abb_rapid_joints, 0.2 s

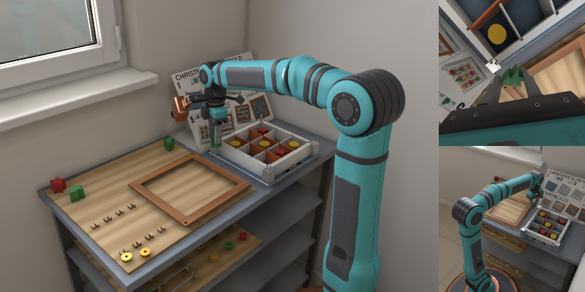R joints 34 1 104 1 74 -78, 563 -330 103, 1 1 -100, -69 72 0, 44. Camera 114 743 753, 32 -80 -51, -93 -38 1
MoveAbsJ [33.5,1.3,104.4,0.7,74.1,-77.7], vmax, fine, tool0;
g_MoveTo 43.9;

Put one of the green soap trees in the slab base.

MoveAbsJ [40.8,2.1,103.1,0.2,74.8,-97.3], vmax, fine, tool0;
g_MoveTo 34.0;
